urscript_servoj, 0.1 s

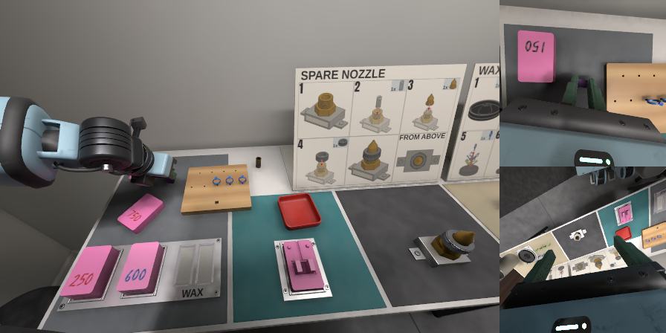R joints 30 129 49 105 -35 113 -134, 297 -313 399, 0 0 -100, 0 100 0, 110. L joints 143 56 -121 122 -115 61 72, 534 264 31, 48 -1 -88, -3 -100 0, 19. Torso joints 357. Base. Head 6 45. Camera 212 8 408, 71 7 -71, 10 -100 0
servoj([0.5241, 2.2516, 0.8536, 1.8291, -0.6030, 1.9787, -2.3437]) # right
rq_move(0) # right
servoj([2.5006, 0.9770, -2.1199, 2.1360, -1.9989, 1.0696, 1.2591]) # left
rq_move(211) # left
set_torso([0.357])
set_base([0.000, 0.000, 0.0000])
set_head([0.0980, 0.7835])

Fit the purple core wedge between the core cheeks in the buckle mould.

servoj([2.5083, 0.9801, -2.1154, 2.1372, -1.9875, 1.0756, 1.2512]) # left
rq_move(219) # left
set_head([0.0964, 0.7828])
